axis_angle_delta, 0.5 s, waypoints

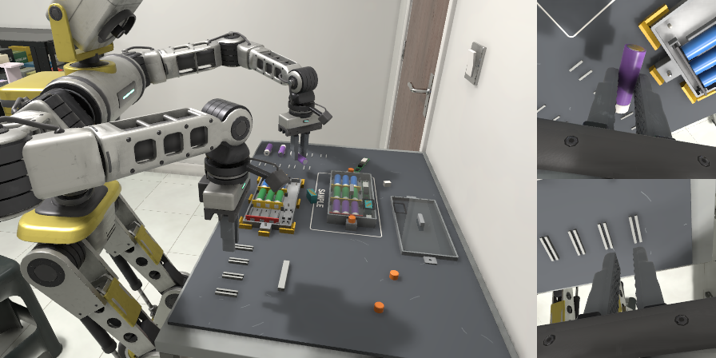R 360 -309 120, 0 0 -100, -17 -98 -1, 15. L 508 153 80, 1 5 -100, -87 -49 -3, 17. Base. Camera 421 -857 516, 0 89 -45, 100 0 1

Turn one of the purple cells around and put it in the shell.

right position: 0.0 0.0 0.0; rotation: -0.20 -0.90 0.38 0.1
left position: -4.5 -8.2 0.7; rotation: 0.06 0.03 1.00 55.4; gripper: 1.2
base: -0.1 0.0 0.0
